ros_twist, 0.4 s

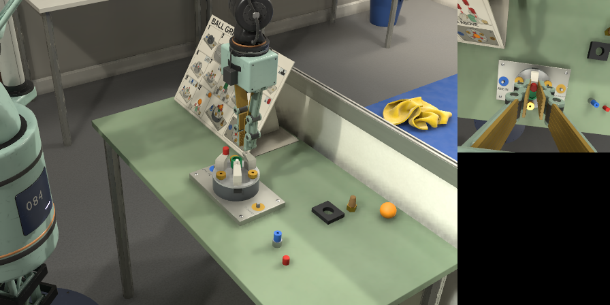R 563 292 913, 0 0 -100, 76 -64 0, 14. Base. Camera 865 -923 1693, -23 80 -55, 96 28 1

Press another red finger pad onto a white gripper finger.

twist: {linear: {x: -0.002, y: -0.001, z: -0.021}, angular: {x: 0.00, y: 0.00, z: 0.00}}
gripper: {position: 0.007}
cmd_vel: {linear: {x: 0.000, y: 0.000}, angular: {z: 0.000}}
